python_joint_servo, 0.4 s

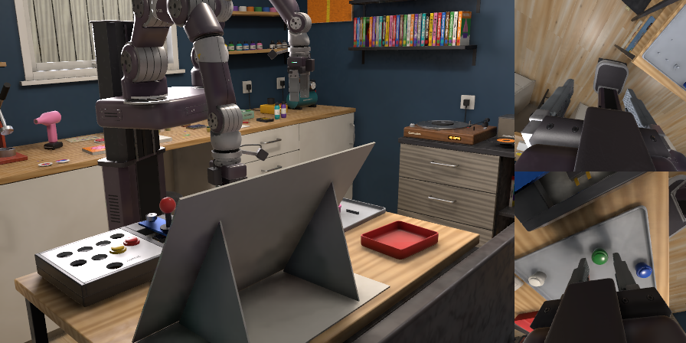R joints 27 32 49 83 0 16 97, 380 -349 870, 1 0 -100, -83 56 -1, 47. L joints 0 11 12 119 0 37 0, 380 190 1087, 0 0 -100, 0 -100 0, 94. Torso joints 794. Base. Camera 886 -1358 1263, -38 89 -25, 92 39 -3
right.servo_j([0.465, 0.552, 0.856, 1.450, 0.000, 0.274, 1.696])
right.gripper.move(0.047)
left.servo_j([0.005, 0.196, 0.215, 2.078, -0.002, 0.653, -0.004])
left.gripper.move(0.094)
torso.move(0.794)
base.move(0.000, 0.000, 0.000)

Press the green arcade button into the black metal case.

right.servo_j([0.464, 0.608, 0.863, 1.413, 0.001, 0.246, 1.696])
